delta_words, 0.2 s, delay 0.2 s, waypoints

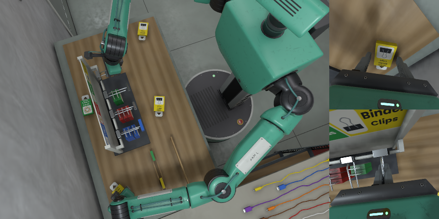R -238 969 398, -33 94 -12, -35 0 94, 3. L -183 1130 -124, -15 98 14, -67 1 -75, 68. Base. Camera 2051, 1 97 24, 100 -1 0

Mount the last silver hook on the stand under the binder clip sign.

R down 1 near 1 tipaway 0 close 3 L left 3 down 17 away 3 tipaway 0 B500501500
